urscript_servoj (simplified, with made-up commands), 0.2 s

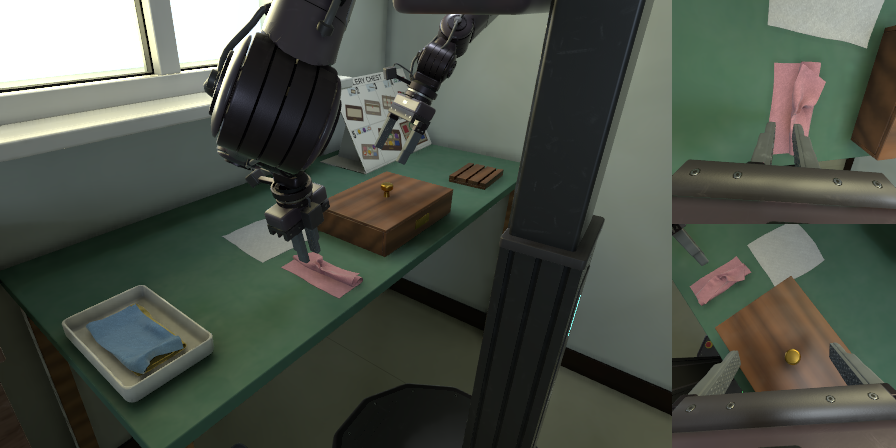R joints 11 80 -69 130 -17 -26 48, 274 -181 183, 27 38 -88, 82 -57 0, 110. L joints -6 38 -37 102 -55 -45 93, 266 126 67, -2 -24 -97, -7 -97 24, 20. Torso joints 889. Base. Camera -196 668 482, 53 -72 -45, -81 -59 0
right: servoj([0.1948, 1.4011, -1.2057, 2.2698, -0.2913, -0.4519, 0.8436])
right: rq_move(0)
left: servoj([-0.1059, 0.6664, -0.6516, 1.7833, -0.9574, -0.7913, 1.6283])
left: rq_move(208)
set_torso([0.889])
set_base([0.000, 0.000, 0.0000])

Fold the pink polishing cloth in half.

left: servoj([-0.1203, 0.6363, -0.6346, 1.8003, -0.9457, -0.8692, 1.7314])
left: rq_move(199)
set_base([0.000, 0.000, 0.0002])
